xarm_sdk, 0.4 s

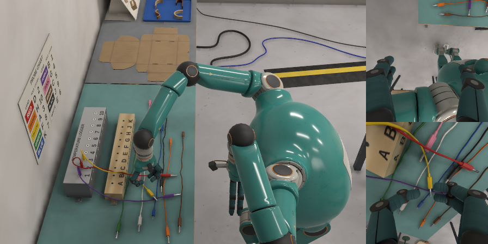R 531 43 74, 1 0 -100, -81 -58 0, 23, tips 0 -21 129, 12 19 131, -12 19 131. L 224 291 350, 0 -1 -100, 0 -100 1, 126, tips 0 75 145, 12 -74 147, -12 -74 147. Base. Camera 349 1159 1449, 3 -73 -69, -100 -4 0
right.set_servo_cartesian([531.3, 43.1, 73.8, -179.8, -0.3, -54.5])
right.set_gripper_position(156)
right.move_thumb(0.0, -20.8, 129.2)
right.move_index(11.5, 19.5, 130.9)
right.move_middle(-11.5, 19.3, 130.6)
left.set_servo_cartesian([223.9, 290.8, 349.6, 179.7, 0.2, 0.0])
left.set_gripper_position(850)
left.move_thumb(0.0, 75.1, 145.4)
left.move_index(11.5, -74.1, 146.5)
left.move_middle(-11.5, -74.1, 146.5)
base.move(0.0, 0.0, 0.0)

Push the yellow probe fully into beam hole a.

right.set_servo_cartesian([525.0, 48.8, 71.8, -180.1, 1.2, -39.3])
right.set_gripper_position(154)
right.move_thumb(0.0, -20.7, 129.2)
right.move_index(11.5, 19.3, 131.0)
right.move_middle(-11.5, 19.2, 130.7)
base.move(0.0, -0.1, 0.0)
